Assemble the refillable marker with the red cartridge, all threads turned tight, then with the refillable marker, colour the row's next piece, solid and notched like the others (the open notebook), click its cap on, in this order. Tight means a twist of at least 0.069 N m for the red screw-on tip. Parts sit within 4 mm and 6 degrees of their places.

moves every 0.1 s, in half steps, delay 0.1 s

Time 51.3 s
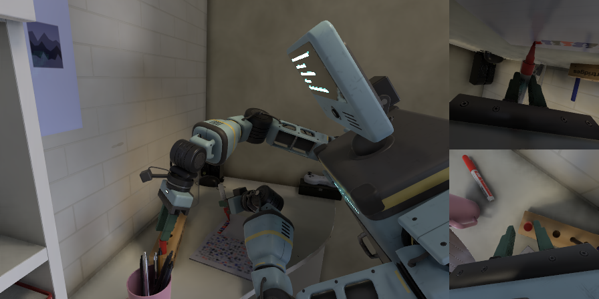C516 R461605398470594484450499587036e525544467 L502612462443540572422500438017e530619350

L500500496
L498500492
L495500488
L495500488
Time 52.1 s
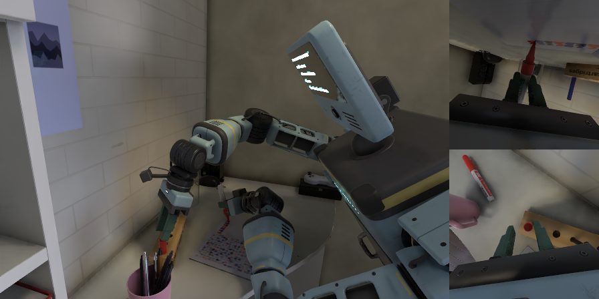C516 R461605398470594484450499587036e525544467 L501612460443540572422500438017e530619348

L507500514
L507502514e500494510
hold
L502502502
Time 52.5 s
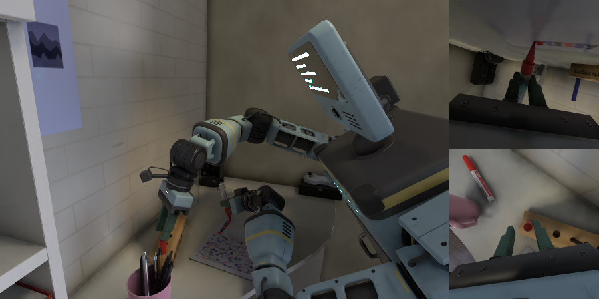C516 R461605398470594484450499587036e525544467 L503612462443540572422500438017e530619351

L500502496
L498502492
L496502490
L494502490
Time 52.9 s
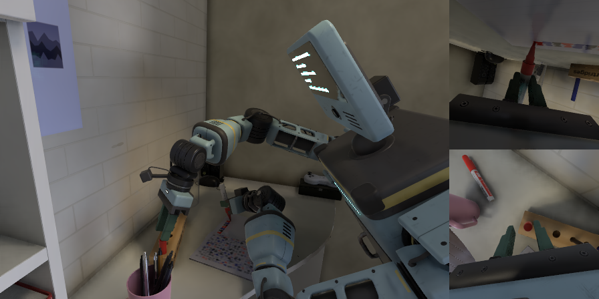C516 R461606398470594484450499587036e525544467 L503612462443540572422500438017e530619350

L492502490
L492500490
hold
hold
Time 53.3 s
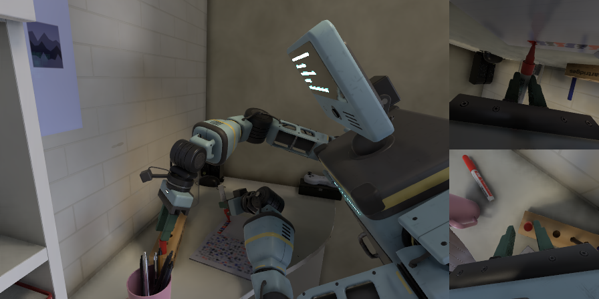C516 R461605398470594484450499587036e525544467 L502612460443541572422500438017e530619348

L500492500498500500500
L504482498496500498500
L512478499488500489500
L518482499481500483500
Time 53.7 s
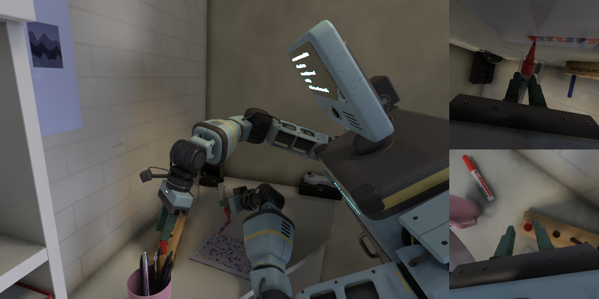C516 R461606398470594484450499587036e525544467 L502610459444543571422500438017e529618349

L518486499479500483500
L516490499483500485500
L510494498490500492500
hold
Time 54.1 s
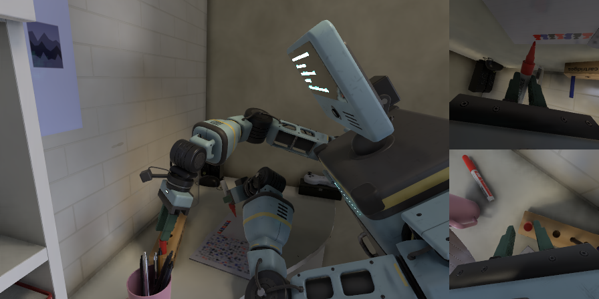C516 R461605398470594484450499587036e525544467 L506607459450558564422500438017e526612355

L500500500
hold
L498502502
L494504504506500506500
L488508507514500511500
L483512511517500513500
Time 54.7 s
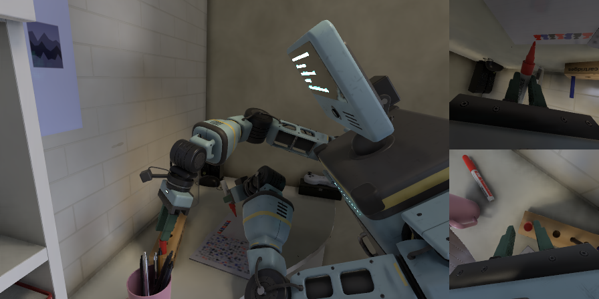C516 R461605398470594484450499587036e525544467 L505608459449557564422500438017e527612355

L481514511519500515500
L486514509515500513500
L490512506510500508500
L496512504506500504500
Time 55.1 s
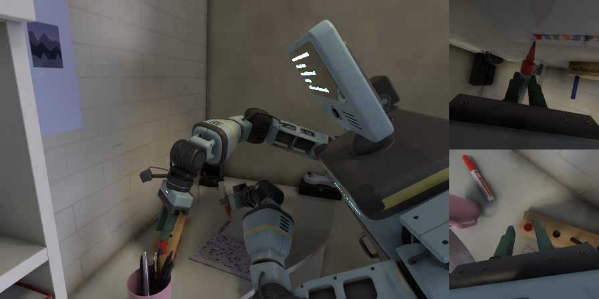C516 R461606398470594484450499587036e525544467 L502610462444543571422500438017e529617351

L500514500e500504492
L498508496
L496502490
hold
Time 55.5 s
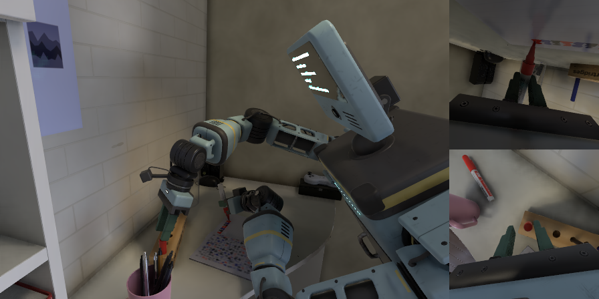C516 R461605398470594484450499587036e525544467 L501612462443540572422501438017e530618350

hold
L502504504
L504504508
L506502508
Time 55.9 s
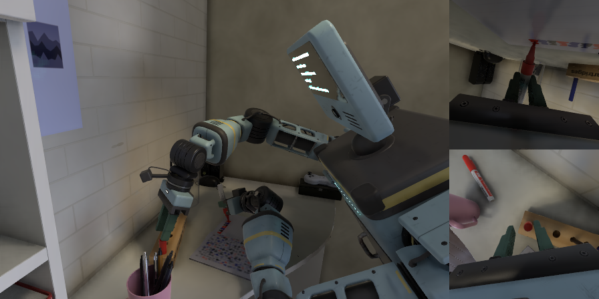C516 R461605398470594484450499587036e525544467 L501612461443540572422500438017e529618349

L502502502500500500500
L498502496
L496502490
hold
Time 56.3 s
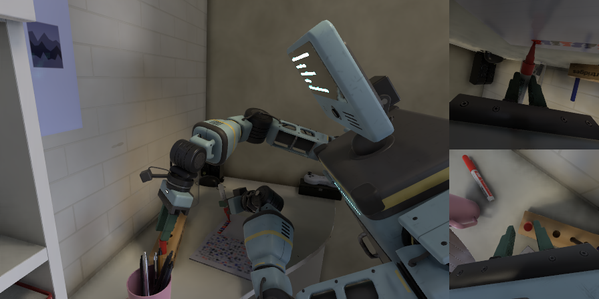C516 R461605398470594484450499587036e525544467 L502612462443540572422500438017e530619350

L498502496
L500494498498500500500
L502484498494500498500
L510478496488500489500
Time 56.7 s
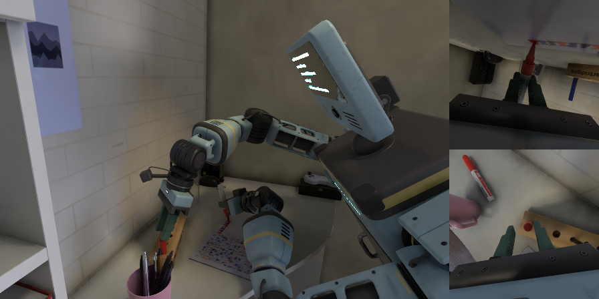C516 R461605398470594484450499587036e525544467 L501612460443541572422500438017e529619349

L520480495481500483500
L522484495479500483500
L518488495483500485500
L510496496490500492500
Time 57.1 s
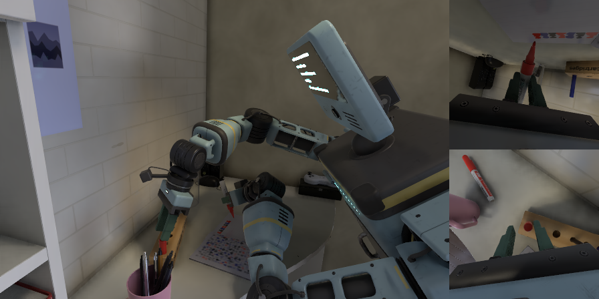C516 R461605398470594484450499587036e525544467 L505608459448554566422500438017e527613354

hold
hold
hold
R500516508 L492494492501504512500
